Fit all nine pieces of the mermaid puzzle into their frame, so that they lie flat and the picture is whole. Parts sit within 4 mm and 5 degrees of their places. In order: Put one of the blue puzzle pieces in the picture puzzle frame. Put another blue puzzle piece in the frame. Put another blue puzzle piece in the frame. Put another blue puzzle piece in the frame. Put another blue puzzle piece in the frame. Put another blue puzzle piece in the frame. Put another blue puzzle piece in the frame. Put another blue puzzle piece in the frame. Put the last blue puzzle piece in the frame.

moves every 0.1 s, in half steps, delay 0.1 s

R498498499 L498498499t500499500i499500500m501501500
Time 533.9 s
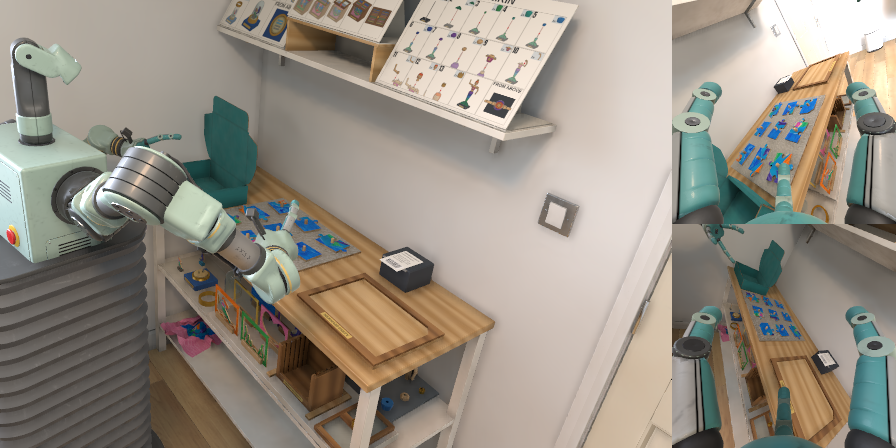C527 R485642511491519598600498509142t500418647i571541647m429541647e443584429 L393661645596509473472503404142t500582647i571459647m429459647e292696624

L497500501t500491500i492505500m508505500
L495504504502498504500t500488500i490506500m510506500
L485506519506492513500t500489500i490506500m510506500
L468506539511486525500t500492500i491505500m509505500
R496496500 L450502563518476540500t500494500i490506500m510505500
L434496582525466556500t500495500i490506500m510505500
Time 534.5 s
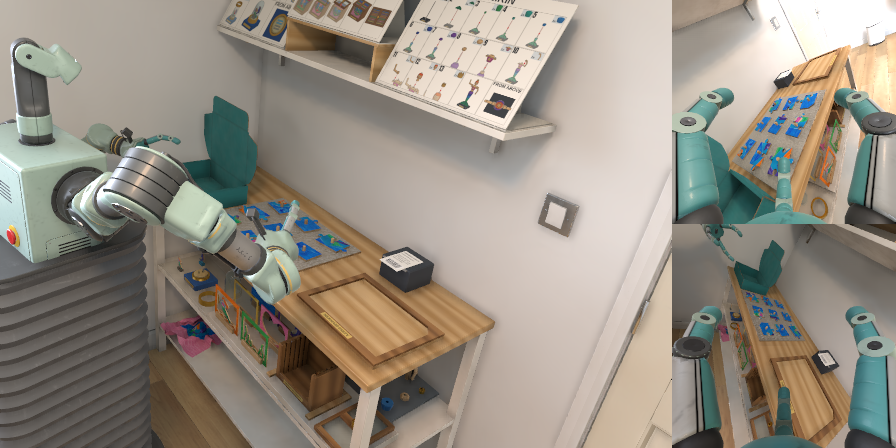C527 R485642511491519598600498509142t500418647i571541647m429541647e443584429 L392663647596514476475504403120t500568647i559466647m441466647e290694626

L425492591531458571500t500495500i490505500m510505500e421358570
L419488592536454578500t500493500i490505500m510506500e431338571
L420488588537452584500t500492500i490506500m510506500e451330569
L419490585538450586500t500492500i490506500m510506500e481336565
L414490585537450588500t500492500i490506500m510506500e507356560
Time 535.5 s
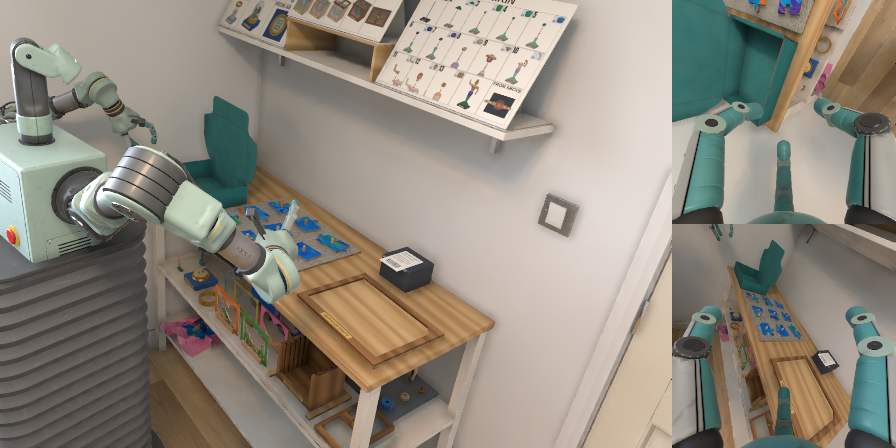C527 R485642511491519598600498509142t500418647i571541647m429541647e443584429 L359664682530586542508541409056t500543647i528484647m472484647e279642648

L452496523509486524500t500497499i498502499m503501499
Lt500492497i487507495m513507495
L487498502t500495500i499500500m501500500
Lt500492499i493504498m507504498
Lt500486496i487508494m513508494
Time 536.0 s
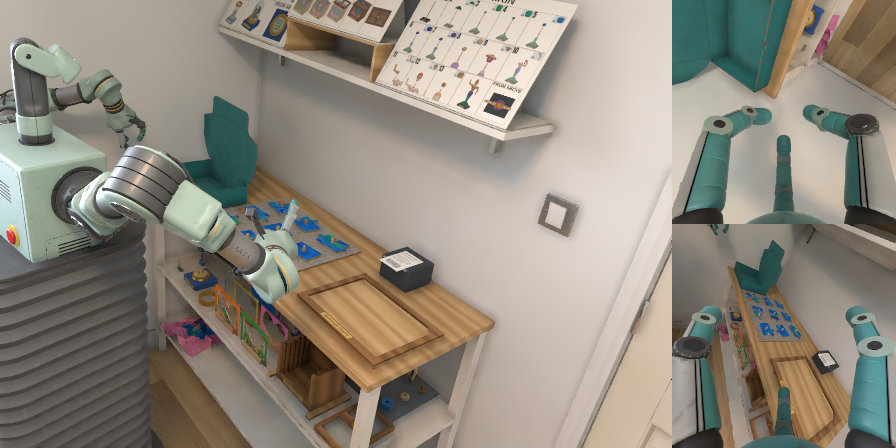C527 R485642511491519598600498509142t500418647i571541647m429541647e443584429 L351663687514587548509547412036t500531645i520488644m480488644e278637648

Lt500500501i504498501m495498501
Lt500504502
hold
hold
L497496498
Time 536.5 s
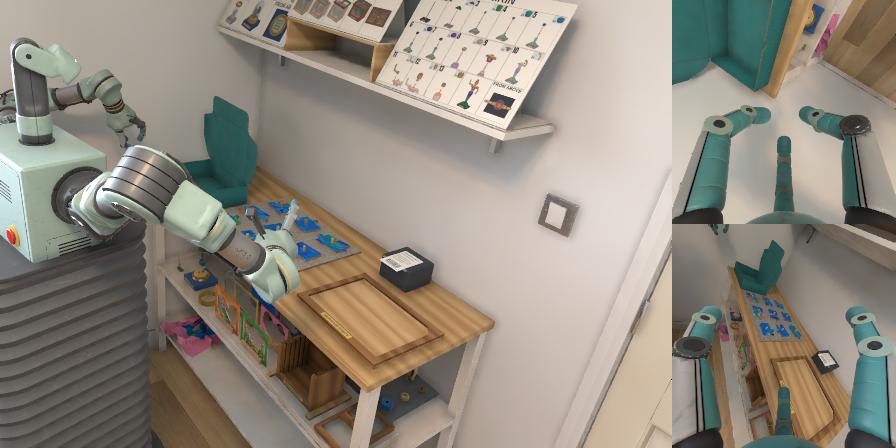C527 R485642511491519598600498509142t500418647i571541647m429541647e443584429 L351663687514587548509547412041t500529647i524486646m475486646e278637648

hold
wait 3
B501499497
B504498489
B508495478
B512492467
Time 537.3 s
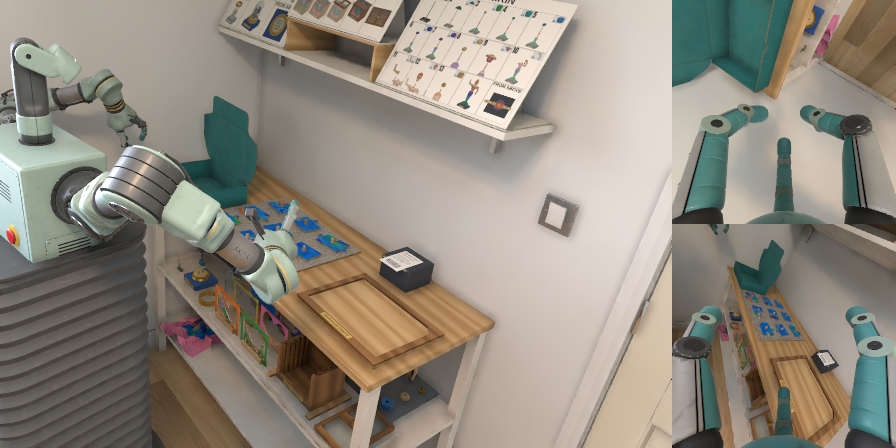C527 R485642510492519598600498508142t500418647i571541647m429541647e443584429 L353663687514586548508547412043t500530647i525485646m474485646e280637649

B515489456
B519486446
B522484437
B524482430
B525481424
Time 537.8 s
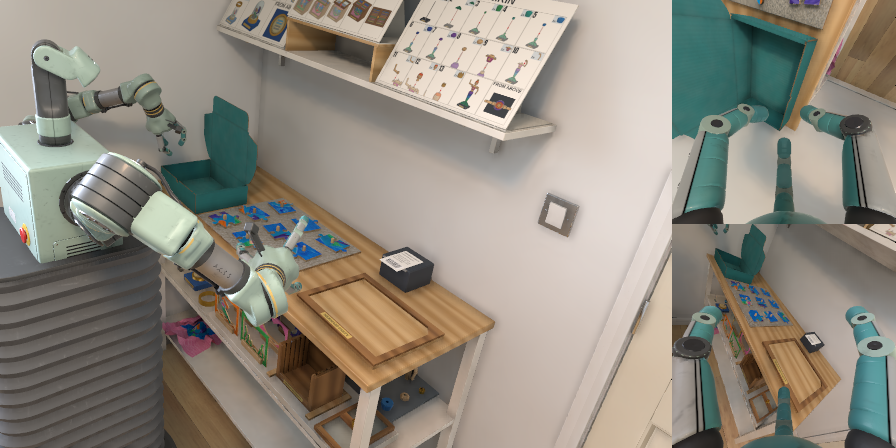C527 R492642488511519598599498490142t500418647i571541647m429541647e434584414 L395663687523587545492547412043t500530647i525485646m474485646e321637664

R498498496 B527479419
B529478415
B529478413
B529478414
B528478416
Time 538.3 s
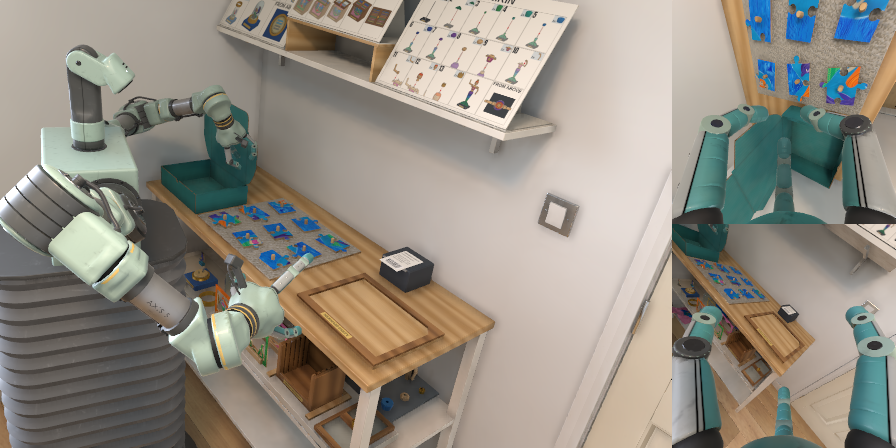C527 R493642456535519592593498464142t500418647i571541647m429541647e420584401 L451663673533587537470547417043t500530647i525485646m474485646e368637670

B528479419
B526481424
B524482430
B521484438
B518487447
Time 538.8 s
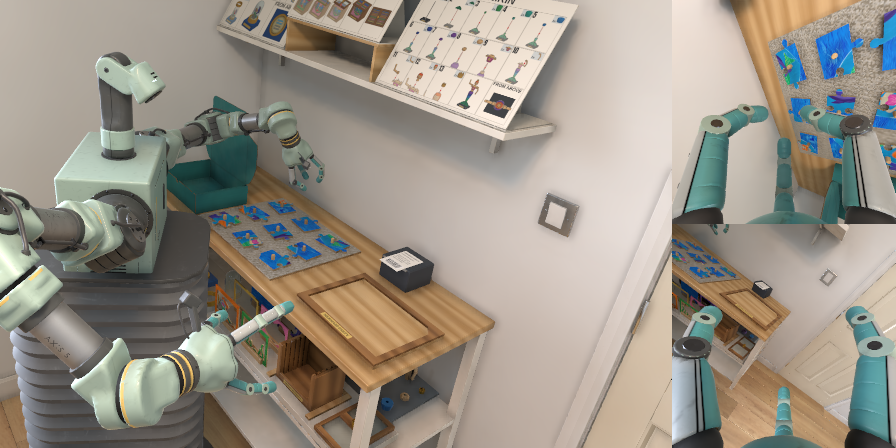C527 R485642420561519577579498438142t500418647i571541647m429541647e397584389 L509663640543587526447547430043t500530647i525485646m474485646e433637660

B515490457
L495498504500500500500 B511492467
B507495478
B503498490
hold
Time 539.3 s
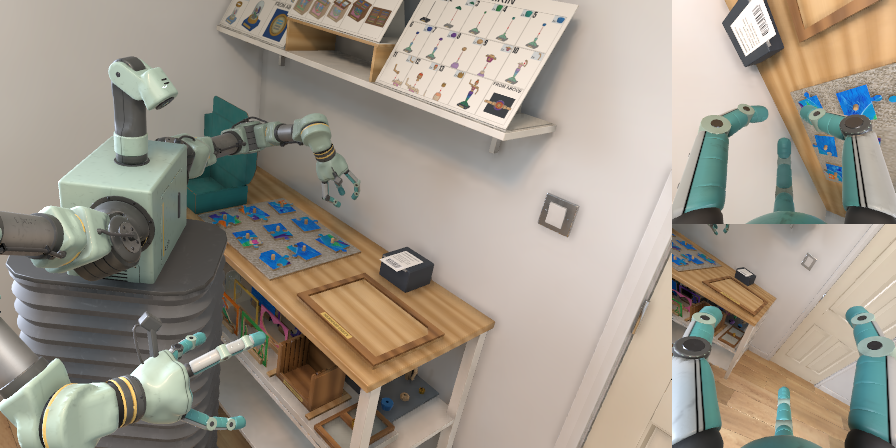C527 R479642406570519569571498429142t500418647i571541647m429541647e389584386 L529663621546587521438547437043t500530647i525485646m474485646e453636653

hold
hold
hold
hold
hold
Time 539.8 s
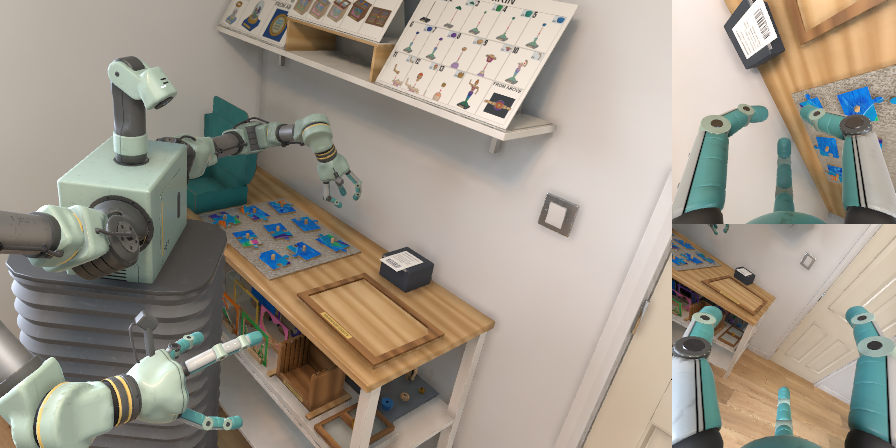C527 R478642406570519569571498429142t500418647i571541647m429541647e389584386 L529663622546587520438547437043t500530647i525485646m474485646e453637653

hold
hold
L497500501
L495504501
L483516506e482494508
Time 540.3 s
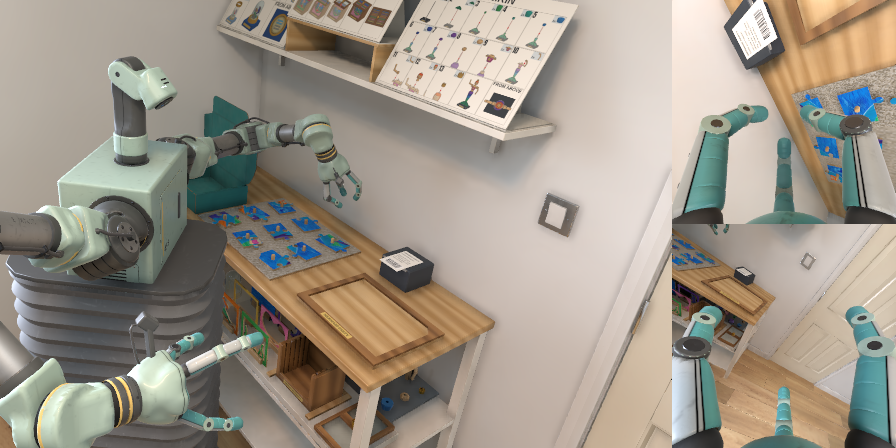C527 R479642406570519569571498429142t500418647i571541647m429541647e389584386 L529663621546587521438547437043t500530647i525485646m474485646e453637653

L470534513498498503500
L449558524491492511500
L433578536482486520500
L420602546471474534500
L414618554465466545500
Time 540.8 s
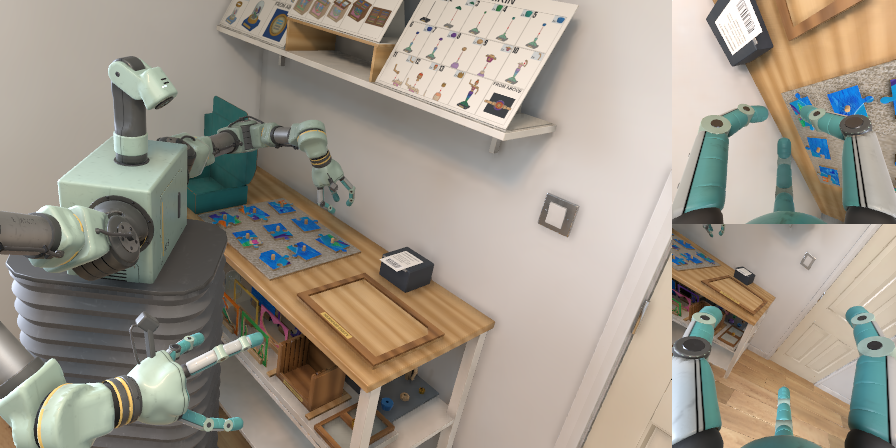C527 R479642406570519569571498429142t500418647i571541647m429541647e389584386 L523671624541589519438543434043t500530647i525485646m474485646e446637656

L414626554463460552500
L419626548467462553500
L434614538475468543500
L450598527481476533500
L468576516489484519500
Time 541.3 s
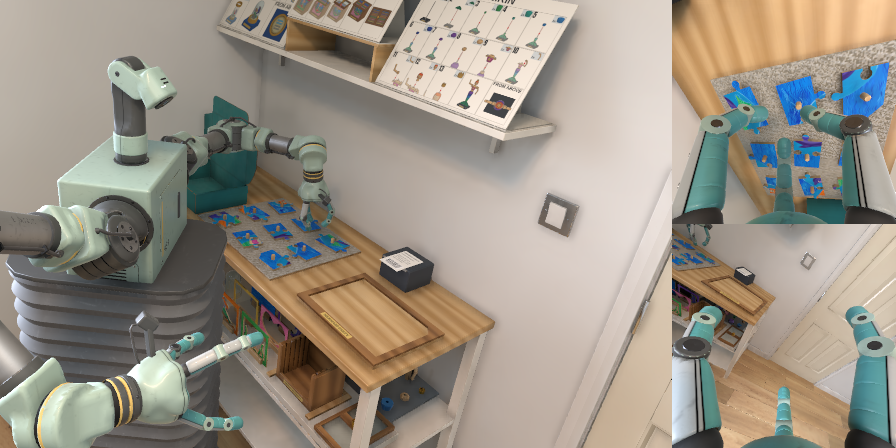C527 R479642406570519569571498429142t500418647i571541647m429541647e389584386 L506696633507600503449506414043t500530647i525485646m474485646e436639658

L482560508494492510500
L491542504
L496528500
L497514501
hold
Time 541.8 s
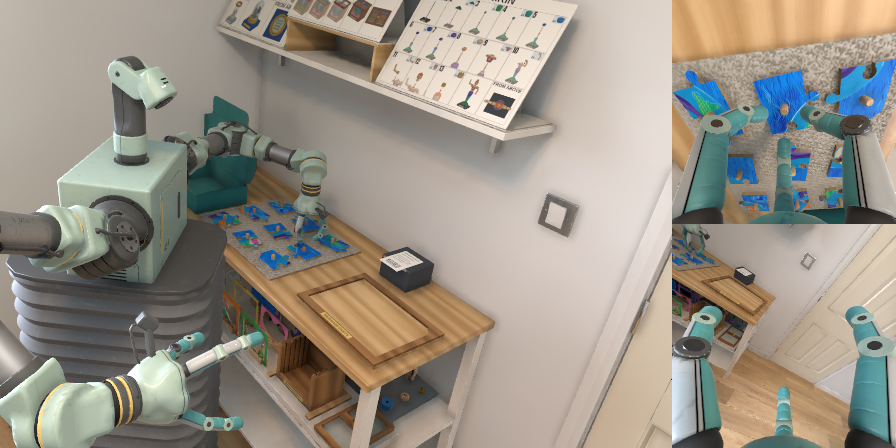C527 R479642406570519569571498429142t500418647i571541647m429541647e389584386 L503706635500600499453500412043t500530647i525485646m474485646e436641658

hold
hold
hold
L498510499502500501500t500495500i496502500m504502500
L498520499
L498530499t500495500
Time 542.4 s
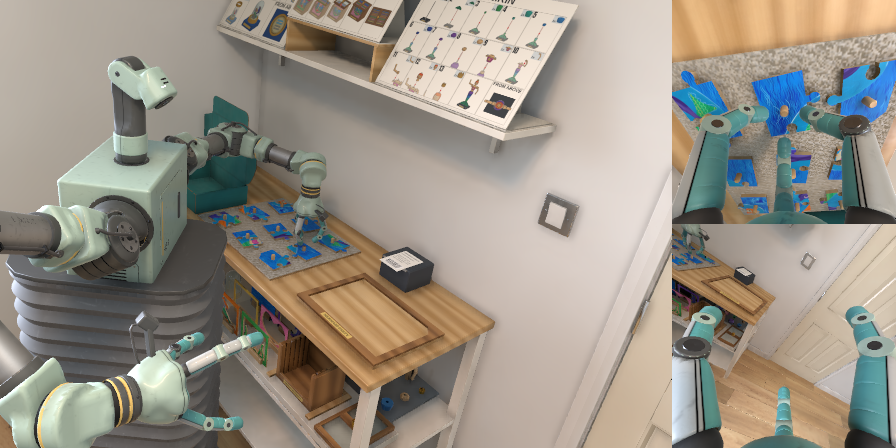C527 R479642406570519569571498429142t500418647i571541647m429541647e389584386 L502708635500600500453500412039t500527647i524486646m475486646e436642658

L497532501t500495500i496502500m504502500
L497528501t500495500i496502500m504502500
L497524501t500495500i496502500
L498518499t500495500i496502500m504502500
L498514499t500495500i496502500m504502500
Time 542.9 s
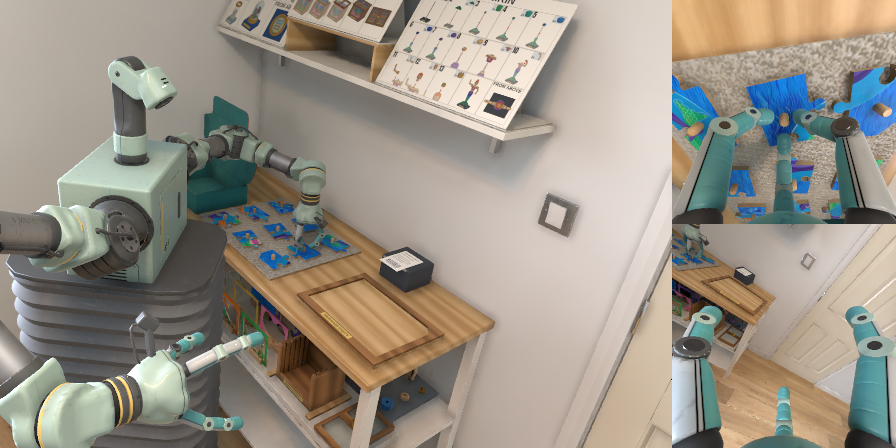C527 R479642406570519569571498429142t500418647i571541647m429541647e389584386 L502714635500600500453500412026t500520647i518489646m481489646e437644658

Lt500495500i496502500m504502500
Lt500495500i496503500m504502500
Lt500495500i496503500m504502500
Lt500495500i496503500m504502500
Lt500494500i496502500m504503500
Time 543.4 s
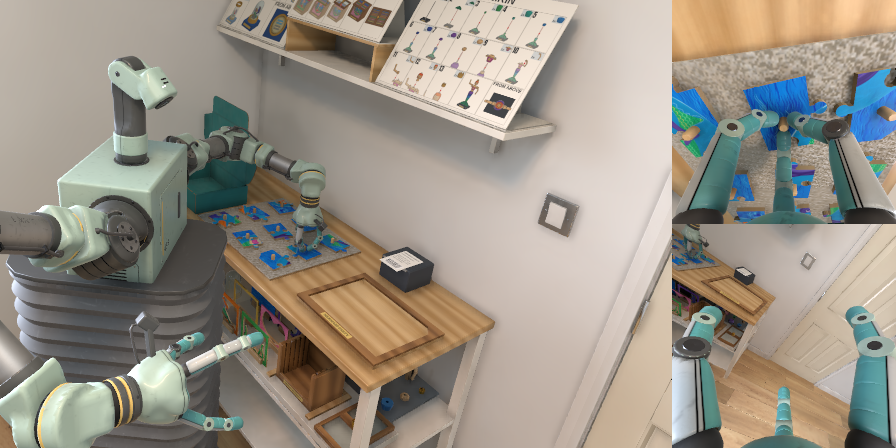C527 R479642406570519569571498429142t500418647i571541647m429541647e389584386 L502715635500600500453500412013t500512647i513493647m486492646e437645657

L499496502t500494500i496502500m504503500
L499488502t500498499i498501499m501501499
L499476502500498500500t500494496i493505496m507504496
L499450497500490500500t500490494i487508492m513507492
L502428489500478500500t500488493i485509490m515509491
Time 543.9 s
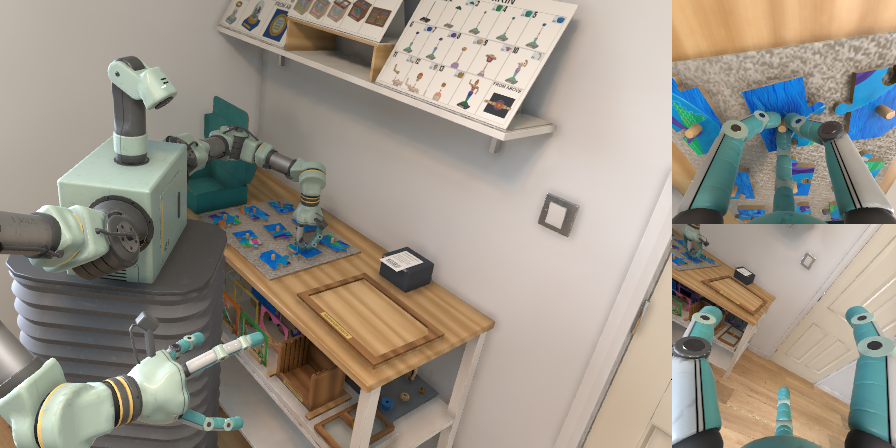C527 R479642406570519569571498429142t500418647i571541647m429541647e389584386 L503714635500600500454500411008t500509647i511493647m488493646e437644658

L508416470500456500500
L516418452500436500500
L524432435500418500500
L527450425500408500500
L529468422500400500500
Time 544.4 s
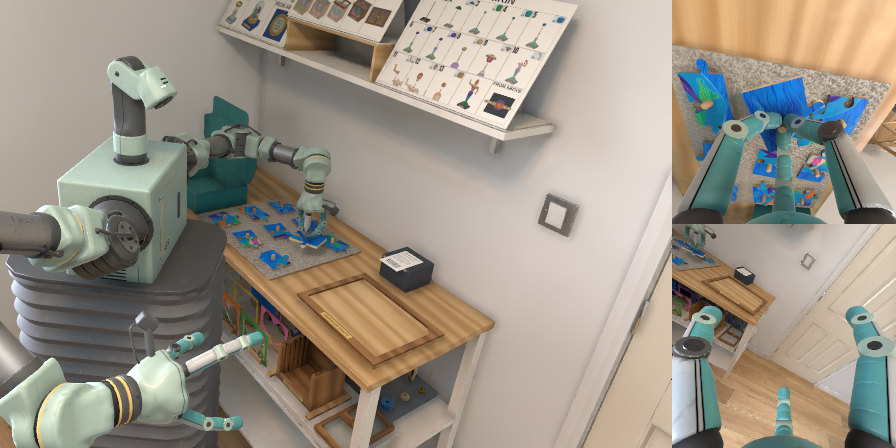C527 R479642406570519569571498429142t500418647i571541647m429541647e389584386 L506699626500600500493500400006t500508646i510494646m488493646e442643656

L528484419500398500500
L528496424500396500500
L527506425500396500500
L527514430500396500500
L526518432500396500500e554540462
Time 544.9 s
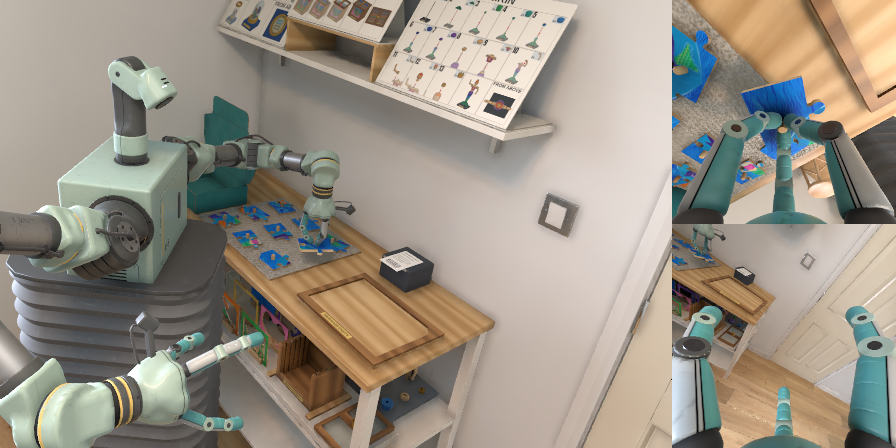C527 R479642406570519569571498429142t500418647i571541647m429541647e389584386 L512698612499600500557500418006t500508646i510494646m488493646e454650650

L526518432500394500500e553526464
L526516432501394498500e553516464
L526512432501394498500e553508464
L527508430501394498500e555508460
L527500430498394499500e556502458
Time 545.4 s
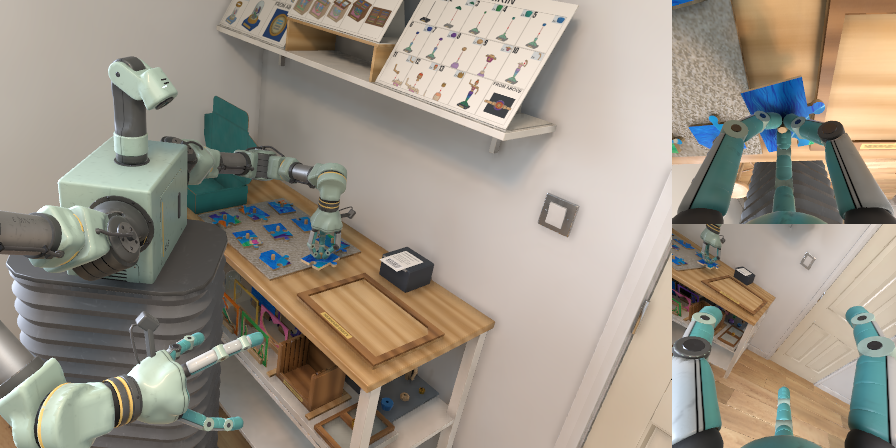C527 R479642406570519569571498429142t500418647i571541647m429541647e389584386 L517702599500600500596500473006t500508646i510494646m488493646e464654643

L526490427498394499500i486508492m515508491e560494456
L523482423498394499500e559484458
L519478419500394500500e558486455
L513482413500396500500e561482450
L509490408500398500500e561492443
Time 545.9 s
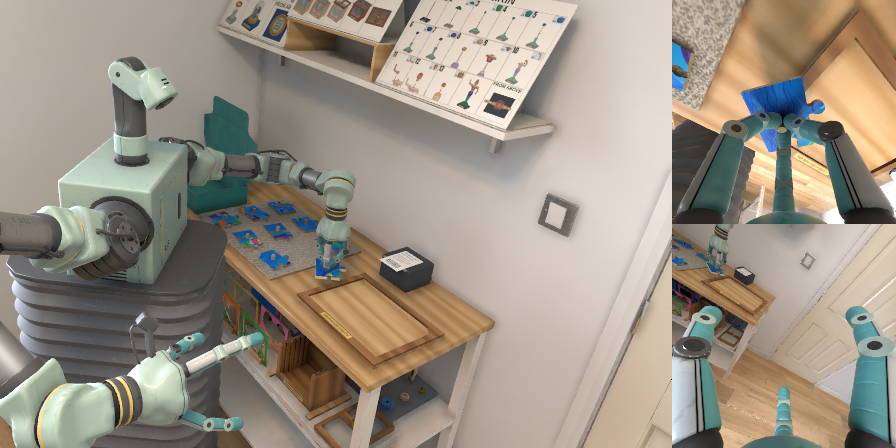C527 R479642406570519569571498429142t500418647i571541647m429541647e389584386 L522700585500600500594500534006t500508646i510494646m489493646e473653637

L506506409500406500500e554502443
L502522416498418499500e544518444
L500536436498442499500e529522457
L499546458498464499500e516522472
L498546480
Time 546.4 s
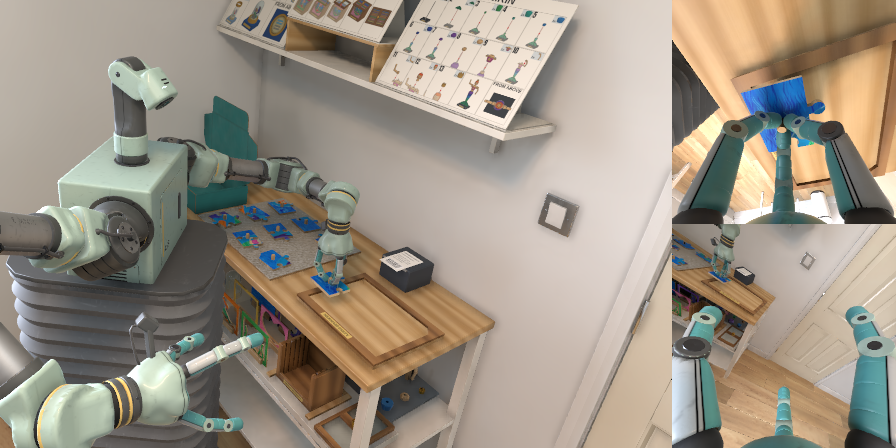C527 R479642406570519569571498429142t500418647i571541647m429541647e389584386 L523703569500600500563500578006t500508646i510494646m489493646e482653627

L498540492
L498530499
L499520502500498500500
hold
L499504502
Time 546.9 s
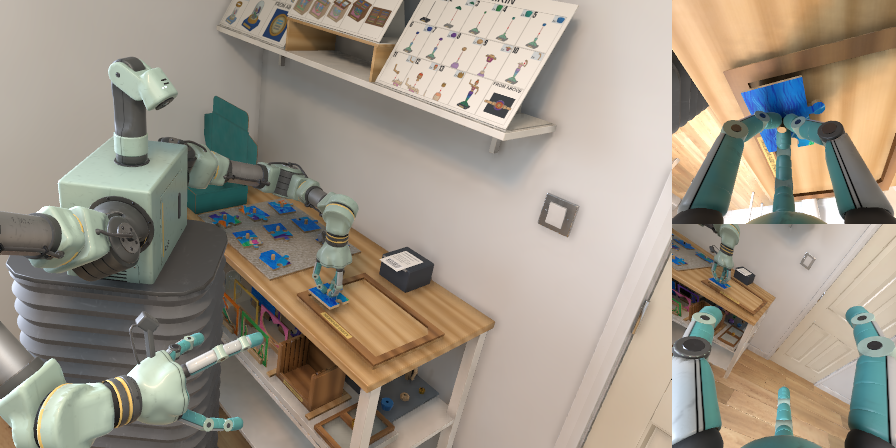C527 R479642406570519569571498429142t500418647i571541647m429541647e389584386 L523710568500600500558500581006t500508646i510494646m489493646e483657625

hold
hold
hold
L501498505498504499500
L504500509497508501500
L504504509
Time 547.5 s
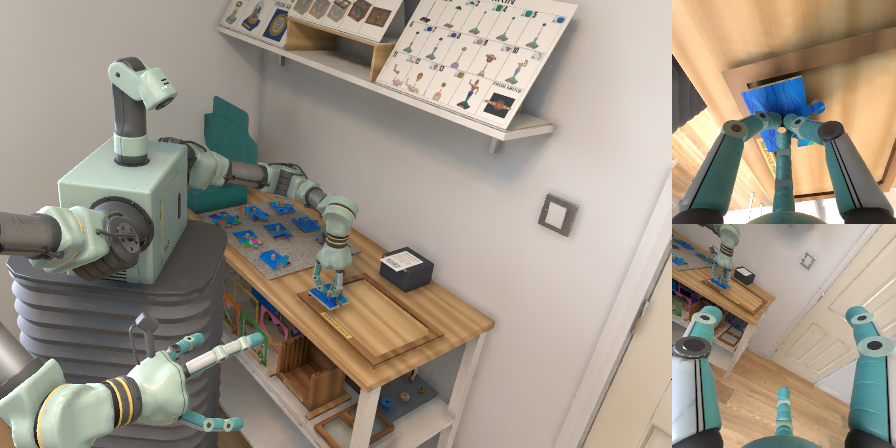C527 R479642406570519569571498429142t500418647i571541647m429541647e389584386 L523710568500600500559500581006t500508646i510494646m489493646e482657625

L502510508
L500516504
L498518503
L496516502
L494512503t500490494i486507491m516507490
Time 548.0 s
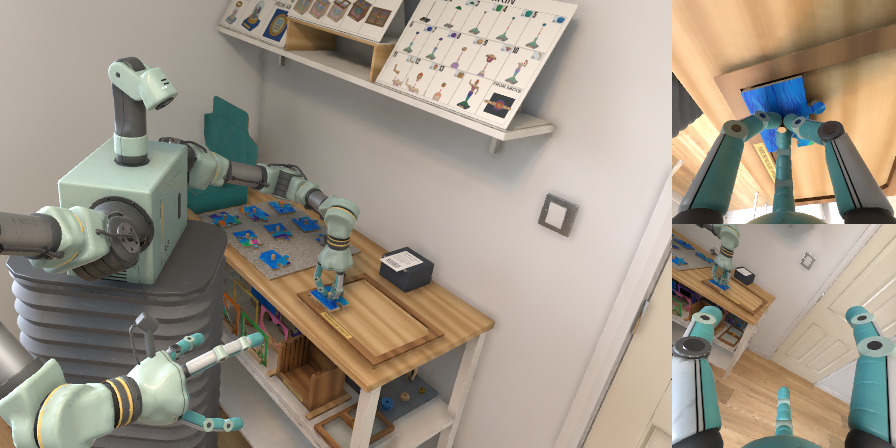C527 R479642406570519569571498429142t500418647i571541647m429541647e389584386 L524713569500600499561501579006t500508646i510494646m489493646e482658625

L494508503
L495504501
L496502502
L497500501
hold
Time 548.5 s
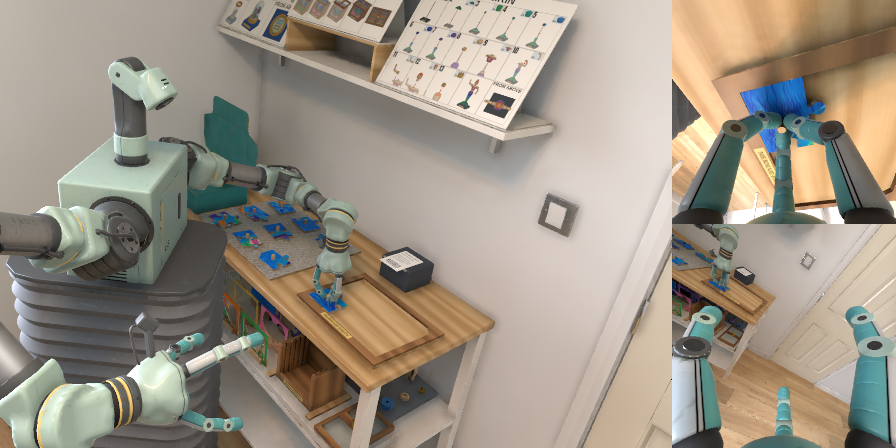C527 R479642406570519569571498429142t500418647i571541647m429541647e389584386 L523715569500600499561501579006t500508646i510494646m489493646e481659626

hold
Lt500493497i489506494m511506494
L497494501t500498499i496502498m504502498
L496484502t500501500i501500500m499500500
L496472502t500502500i502499500m498499500
L491456511t500503500i503498500m498498500
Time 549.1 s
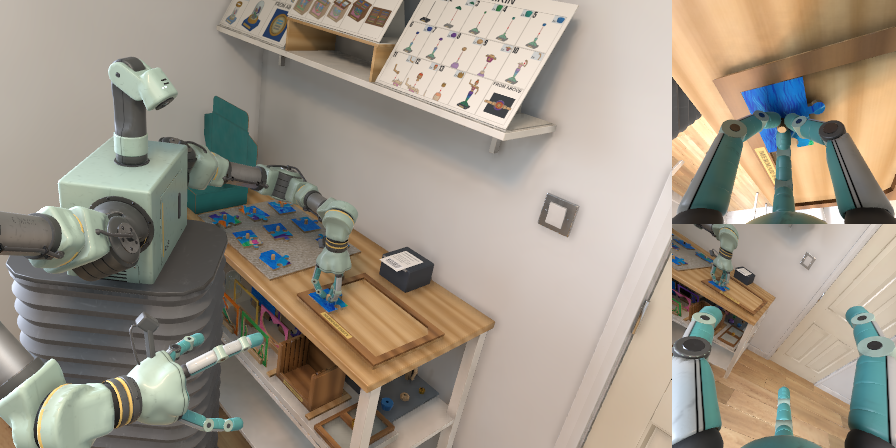C527 R479642406570519569571498429142t500418647i571541647m429541647e389584386 L523713569500600499561501579010t500510646i512493646m487492646e481659626

L483444522t500504500i503498500m497498500
L463450544t500512500i508495500m491495500
L442462564t500511500m493497500
L420480590
L404492611
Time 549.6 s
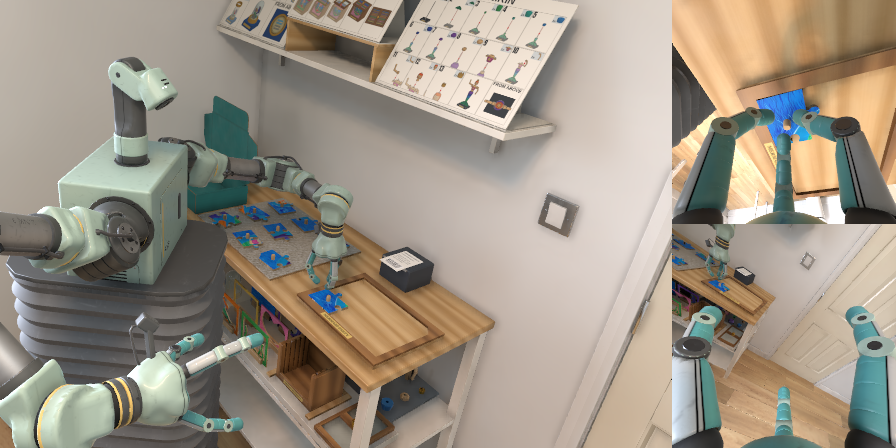C527 R479642406570519569571498429142t500418647i571541647m429541647e389584386 L516706577500600499561501579030t500522646i520488646m480488646e475654634

L392496623
L387498629t500501500
L386498630502502501500
L385498632
L385498632
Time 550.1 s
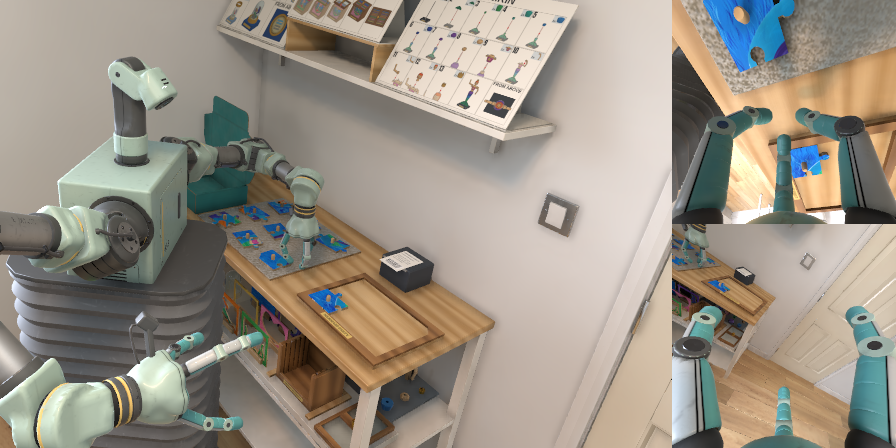C527 R479642406570519569571498429142t500418647i571541647m429541647e389584386 L496705600500600499561501579031t500524646i520488646m479488646e449647653

L383498631
L384498629
L384496629
L385498628
L388498627
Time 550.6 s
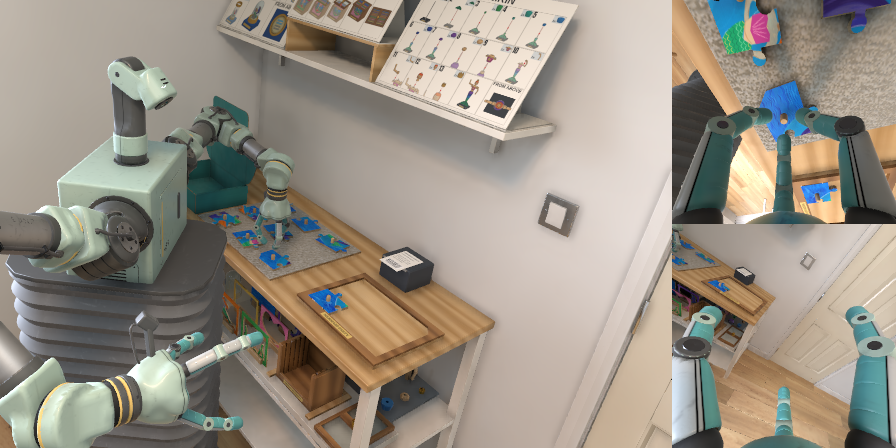C527 R479642406570519569571498429142t500418647i571541647m429541647e389584386 L474706625500600499562501579032t500524646i520488646m479488646e417627661

L398504617
L412508601501500498500e407426481
L431516576
L453520554
L471518530
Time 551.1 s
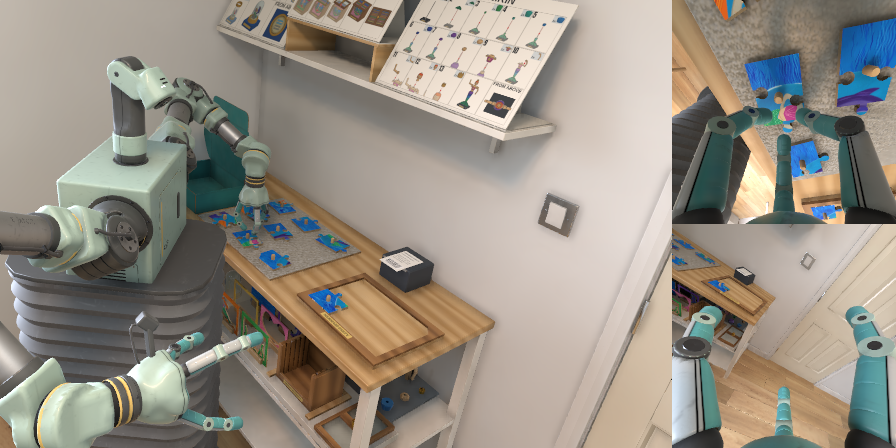C527 R479642406570519569571498429142t500418647i571541647m429541647e389584386 L458707642500600499562500579032t500524646i520488646m479488646e401613659

L487514515
hold
hold
L497500501
hold
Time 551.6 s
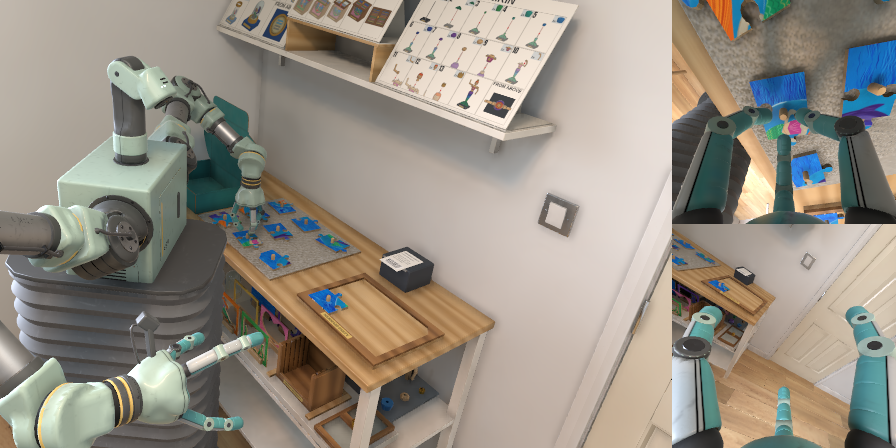C527 R479642406570519569571498429142t500418647i571541647m429541647e389584386 L456710645500600500562500579032t500524646i520488646m479488646e399612658

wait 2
L496512500t500495500i497502500m503502500
L496526500
L497532498t500495500i496502500m503502500
L498528499t500495500i496502500m504502500
Lt500495500i496502500
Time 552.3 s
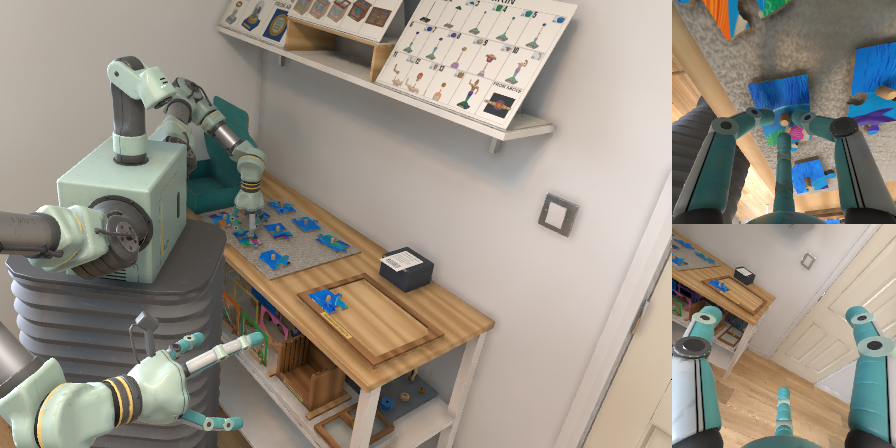C527 R479642406570519569571498429142t500418647i571541647m429541647e389584386 L456714645500600500562500579022t500518646i517490646m482490646e401614659

Lt500495500i496502500m504502500
Lt500495500i496503500m504502500
Lt500495500i496503500
Lt500495500i496503500m504502500
Lt500495500i496502500m504502500
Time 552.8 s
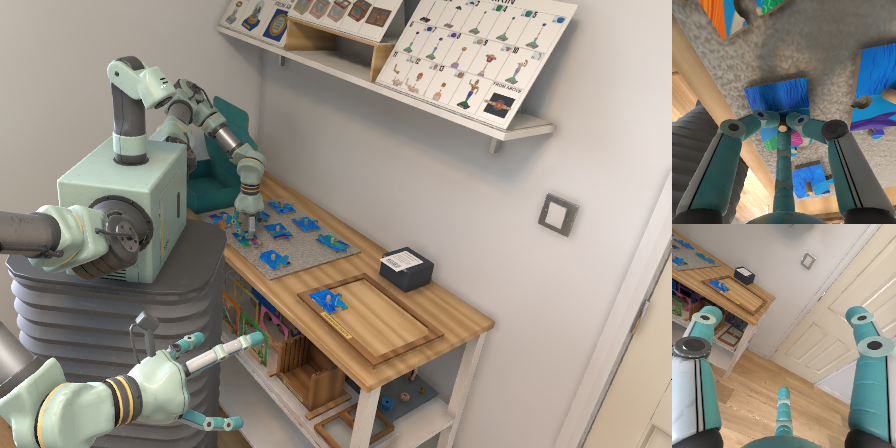C527 R479642406570519569571498429142t500418647i571541647m429541647e389584386 L456715645500600500562500579010t500511647i512493647m487493646e401614659

L497490501t500501500i500500499m504502500
L498478499t500496498i495503497m503502498
L506456494t500492495i490506494m509505494
L515438486t500490495i488507494m510506494
L537438468500498500500
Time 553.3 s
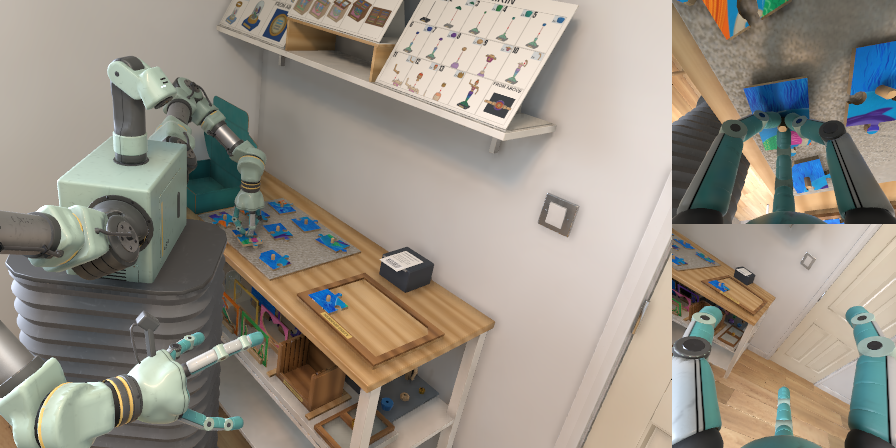C527 R479642406570519569571498429142t500418647i571541647m429541647e389584386 L456712645500600500562500579007t500510646i511494646m489493646e400613659

L559448449
L587466425500496500500
L608482408i490506494
L624492393500496500500
L632496387500496500500
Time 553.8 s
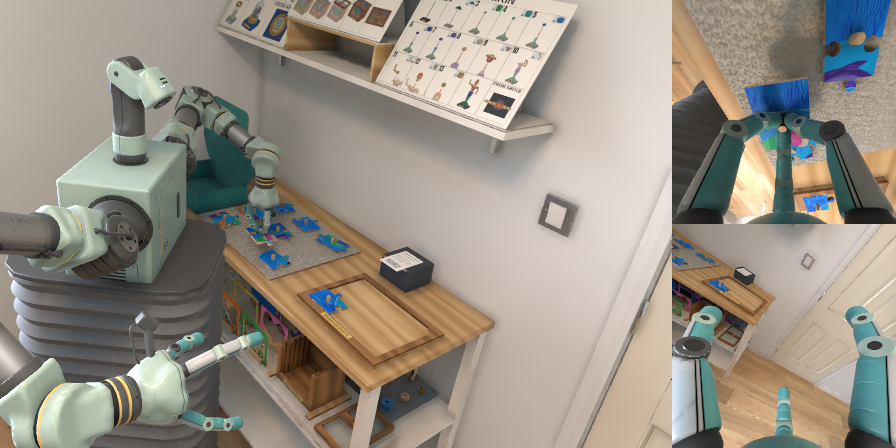C527 R479642406570519569571498429142t500418647i571541647m429541647e389584386 L470704633500600500561500580007t500509646i510494646m489494646e408618661

L636496384500494500500
L637496383i489506494m511506494e672622463
L637496383500494500500t500491495
L637496383i488507493m511507493
L637494383500496500500t500490495
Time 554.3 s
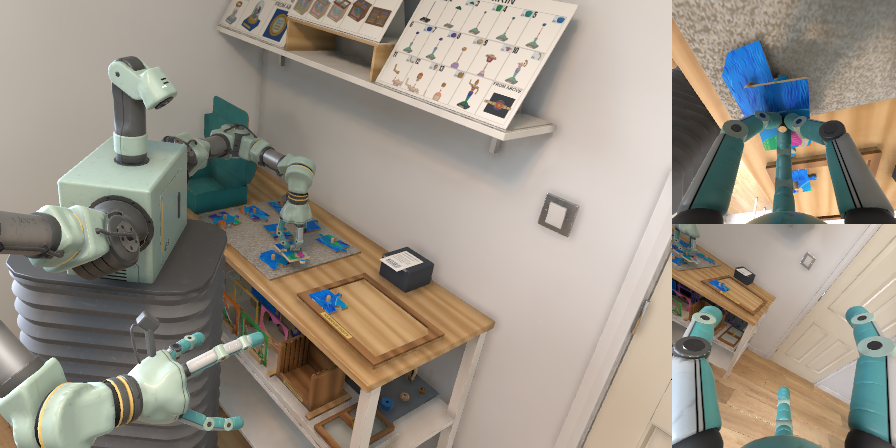C527 R479642406570519569571498429142t500418647i571541647m429541647e389584386 L499704610499600500558501582006t500509646i510494646m489494646e445646655

L635494382501496498500
L635496382501496498500
L631496384501496498500
L620498396499496497500
L602500411i487507493m512507493
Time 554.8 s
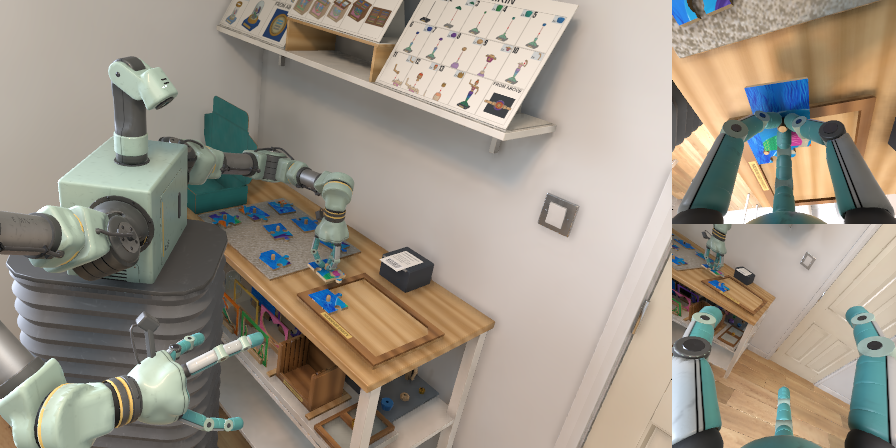C527 R479642406570519569571498429142t500418647i571541647m429541647e389584386 L523704590499600500556500583006t500509646i510494646m489494646e470652640

L577508434499498497500t500489494i486508491m513508492
L552518454m514508492
L530528476
L513536489
L504534498
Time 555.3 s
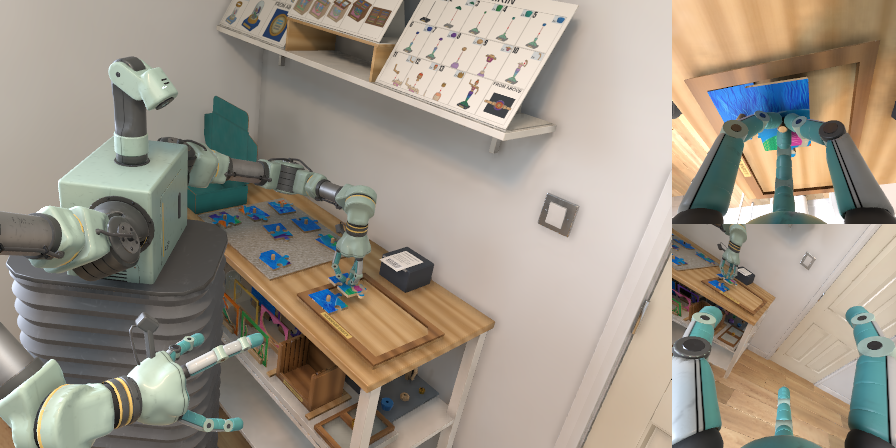C527 R479642406570519569571498429142t500418647i571541647m429541647e389584386 L536708578500600500555500584006t500509646i510494646m489494646e483655625

L500526500
hold
hold
hold
hold
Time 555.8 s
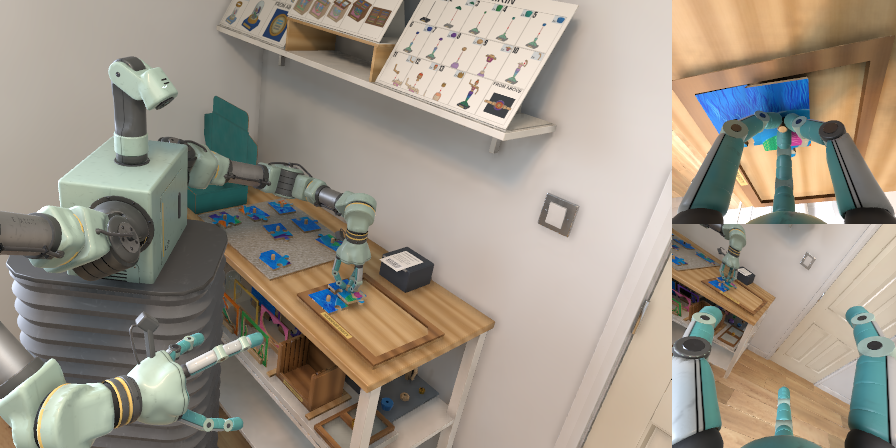C527 R479642406570519569571498429142t500418647i571541647m429541647e389584386 L536711578500600500555500584006t500509646i510494646m489494646e483657624

L498498503500496500500
L499500506500492500500
L500502507e501492503
L500504504e501492503
L498508503
L499514502
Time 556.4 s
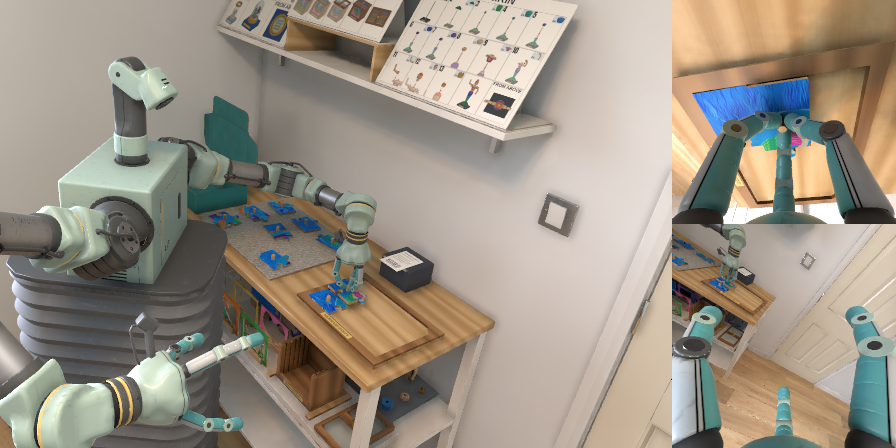C527 R479642406570519569571498429142t500418647i571541647m429541647e389584386 L537712579500600500552500585006t500509646i510494646m489494646e483656625

L498516503
L499516502
hold
L499504502499498497500
hold
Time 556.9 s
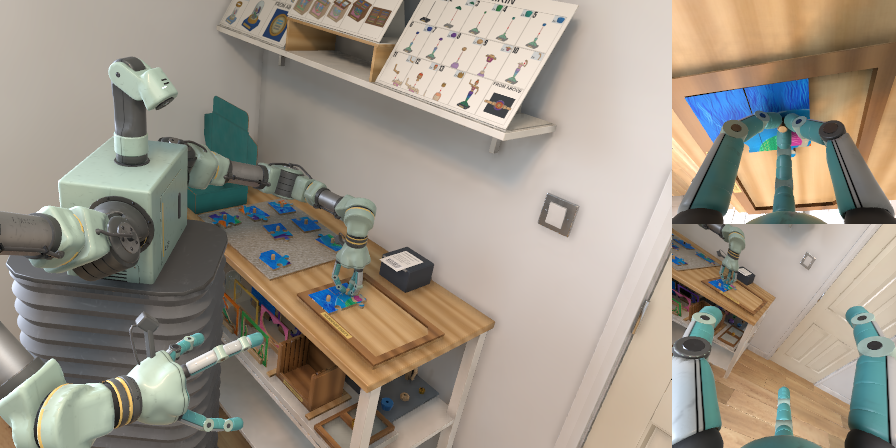C527 R479642406570519569571498429142t500418647i571541647m429541647e389584386 L537715579500600500552500585006t500509646i510494646m489494646e483657625

hold
L497498501500500500500
hold
Lt500492496i489506494m511506494
Lt500497498i496502498m504502498
L497494501t500501500i501500500m499500500
L497486501t500502500i502499500m498499500
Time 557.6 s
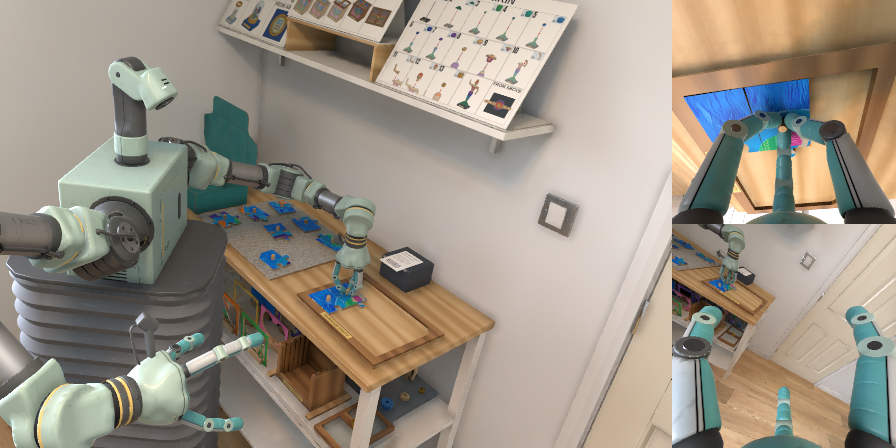C527 R479642406570519569571498429142t500418647i571541647m429541647e389584386 L537715579501600500551500586007t500510646i511494646m489494646e483657625

L498474503t500503500i503498500m497498500
L495456513t500504500i503498500m497498500
L489444528t500512500i509495500m491495500
L476448553500502500500i507496500m494496500
L463462580m495497500
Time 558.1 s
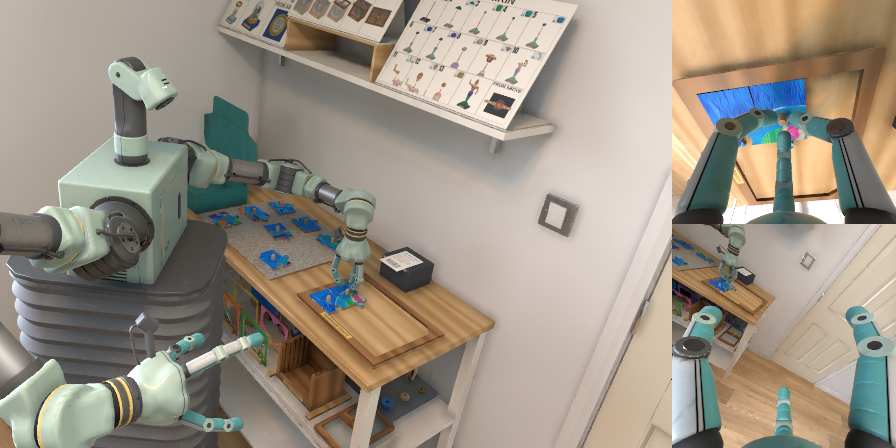C527 R479642406570519569571498429142t500418647i571541647m429541647e389584386 L536709581501600500552500586023t500519647i517491646m482490646e483654626

L450480612500504500500
L438490635499506502500i501499500
L432496655
L429496660499508502500
L427498663500506500500
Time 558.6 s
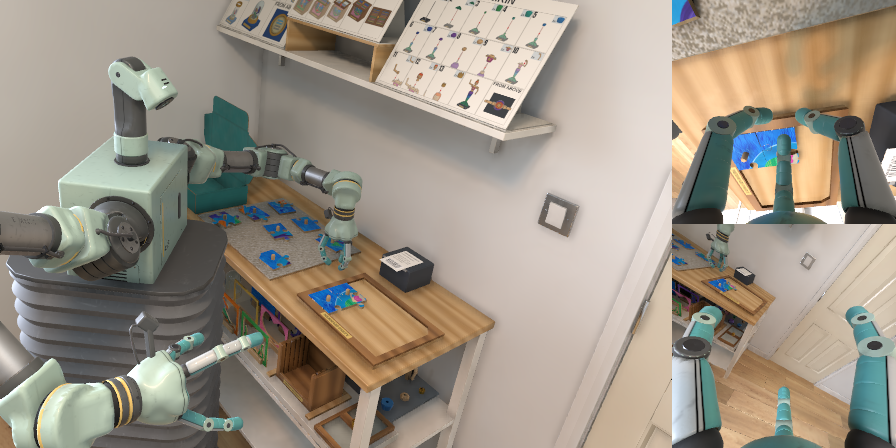C527 R479642406570519569571498429142t500418647i571541647m429541647e389584386 L526705603501600500554500584031t500524647i521488646m479488646e470649641

L427498663500506500500
L427498663500506500500
L426498665500506500500
L426498665500508500500
L426498665
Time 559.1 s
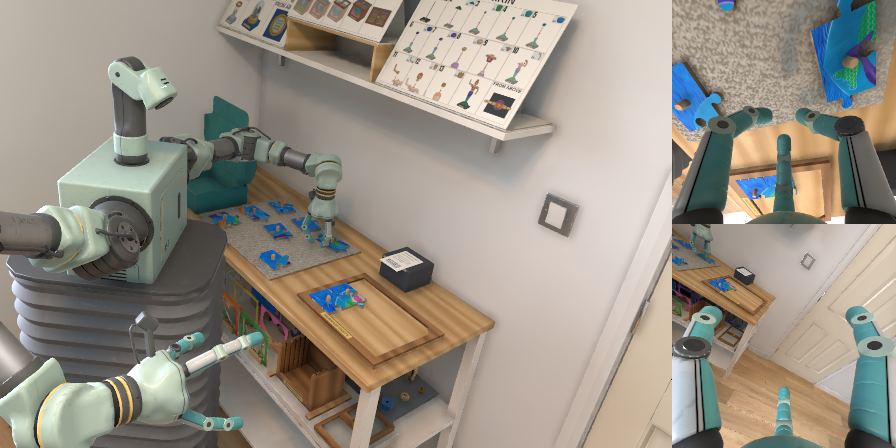C527 R479642406570519569571498429142t500418647i571541647m429541647e389584386 L511706637500600499558501581032t500524647i521488646m479488646e443642656

L427498663502506501500
L427496663503506499500
L427496663503506499500
L427496663501506498500
L427498663500506500500
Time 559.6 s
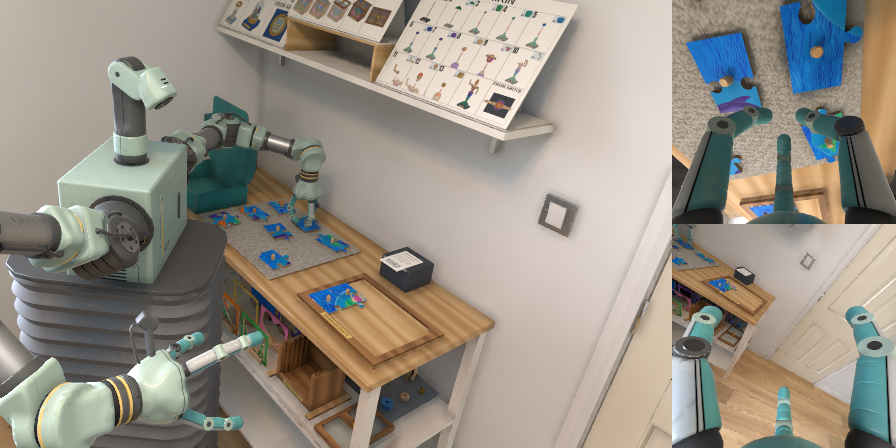C527 R479642406570519569571498429142t500418647i571541647m429541647e389584386 L497706668500600500561500579032t500524647i521488646m479488646e428635660

L425498662500506500500
L426498661500508500500
L427498659
L435504645503506499500
L443510624503506499500
